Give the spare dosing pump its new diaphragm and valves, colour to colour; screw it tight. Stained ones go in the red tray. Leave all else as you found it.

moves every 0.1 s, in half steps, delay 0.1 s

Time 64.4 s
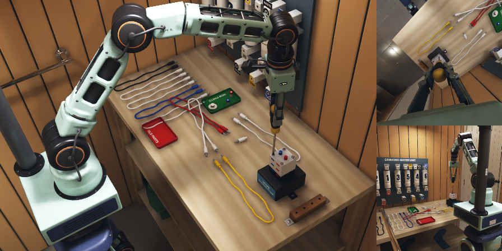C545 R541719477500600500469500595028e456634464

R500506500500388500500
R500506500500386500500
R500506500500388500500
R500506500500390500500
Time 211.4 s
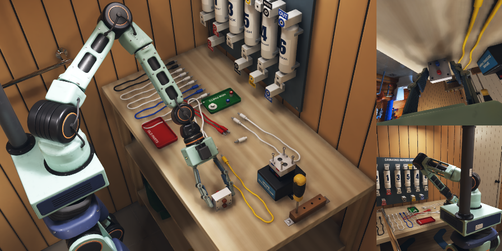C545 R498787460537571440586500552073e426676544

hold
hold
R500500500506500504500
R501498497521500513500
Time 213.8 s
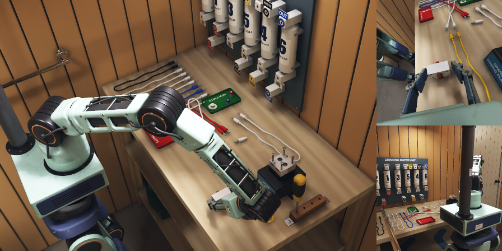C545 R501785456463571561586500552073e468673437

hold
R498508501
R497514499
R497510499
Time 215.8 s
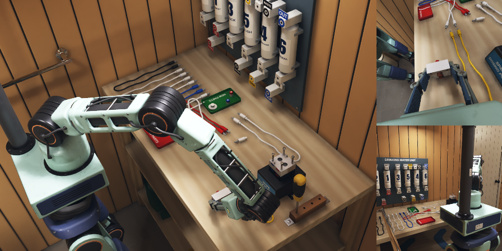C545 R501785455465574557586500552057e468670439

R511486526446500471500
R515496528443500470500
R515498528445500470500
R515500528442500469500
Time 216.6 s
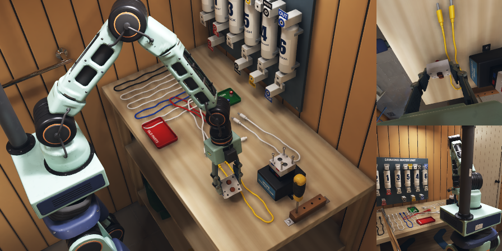C545 R506780468512597480586500551057e447641497

R513506525452500475500e447574676
R518504527453500473500e438600672
R539508533458500475500
R551514537468500481500
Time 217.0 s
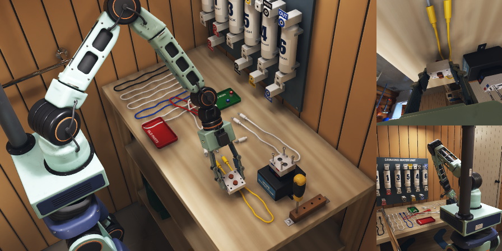C545 R510781474530581450586500552057e435660531

R547520532479500487500
R531522521488500492500
R517526510
R509528505
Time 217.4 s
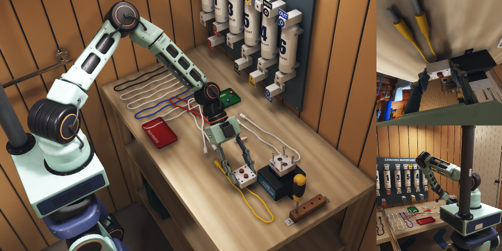C545 R518786480536571439586500551057e433676540

R504518500
R500506500500498500514
hold
R500506500501500502500
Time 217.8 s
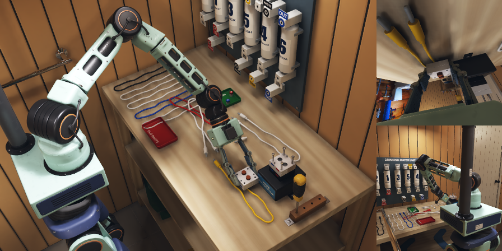C545 R519789481537570439585500552060e433678541

hold
hold
hold
R500462500
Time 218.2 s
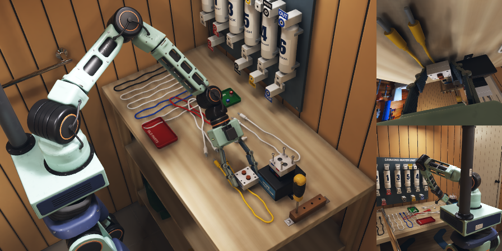C545 R519789481536571440586500552071e434678540

R499426498503502501500
R499422494517512510500
R504440489534522518460
R509466485546530521460
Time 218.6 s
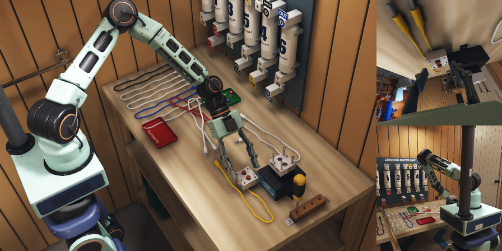C545 R519775480530577444588500547071e437658527

R508488488555534522460
R510498489558534518463
R512500488558534514500
R509502492554530509500
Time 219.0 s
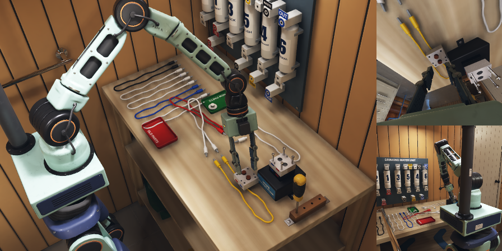C545 R521773477508595469596500527032e449648505

R508502494544524507500
R505500498528514503500
R502500499
hold
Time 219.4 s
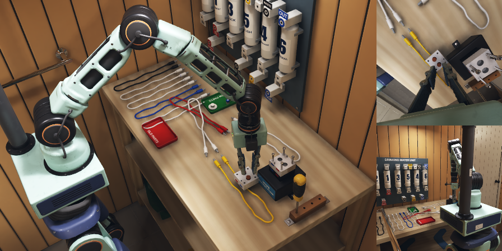C545 R522773475500600500600500509022e456646484

hold
R499518498
R499534498
R502540499
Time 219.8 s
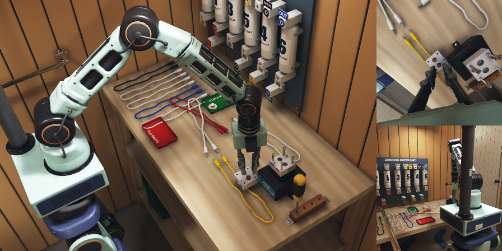C545 R522775475500600500600500509022e457647484

R502536499500502500500
R499522498
hold
R500500500
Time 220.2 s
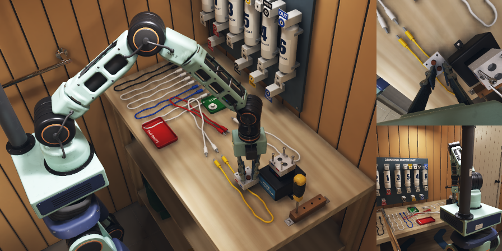C545 R522781475500600500600500508022e459650484

hold
R500500500500500500478
hold
hold
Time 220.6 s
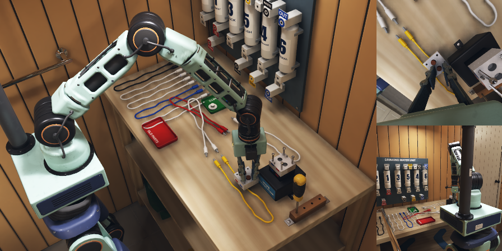C545 R522781475500600500600500508014e459650484

hold
hold
hold
R503500501
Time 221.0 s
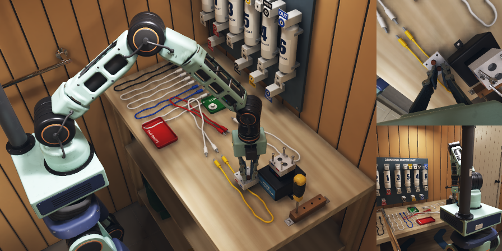C545 R522782475500600500600500508013e459650484

R506500504500498500500
R509500505
hold
hold
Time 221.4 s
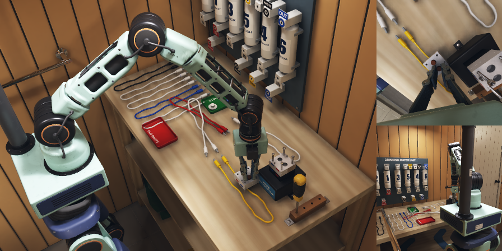C545 R523782475499600500600501509013e460651484

R505500502499476498500
R505500502499452498500
R503500503501438497500
R503500503502430499500
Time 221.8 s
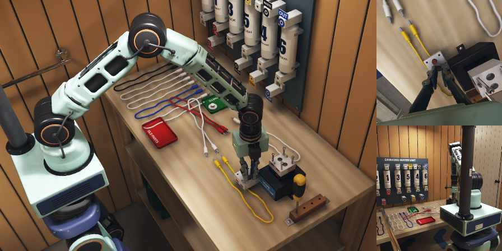C545 R523782475499600499595501531013e460651483

R503500503502428499500
R503500503502430499500e502496464
R503500503502440499500
R503500503502454499500
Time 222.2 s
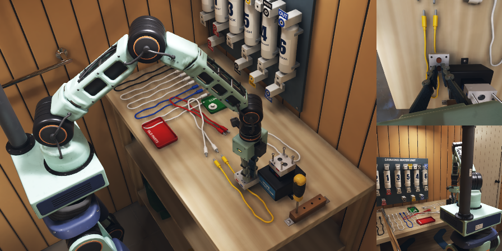C545 R523782476499600500564501577013e460650476

R501500502501474497500
R500498500
R499486498500498500500
R500474500
